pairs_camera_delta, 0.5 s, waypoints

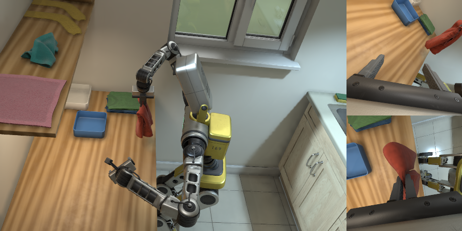R -161 -58 1856, -8 64 76, 100 3 8, 7. L -245 235 1623, -24 -10 97, 81 -57 14, 93. Base. Camera 2226, 14 -75 -64

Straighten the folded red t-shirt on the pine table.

R: position x=+33 y=+60 z=-32 rotation rx=+0.2 ry=+4.6 rz=-5.4 grip=-2 | L: position x=+3 y=+17 z=-4 rotation rx=+0.3 ry=+0.5 rz=+23.8 | base forward=+0 left=+0 turn_left=+0.0
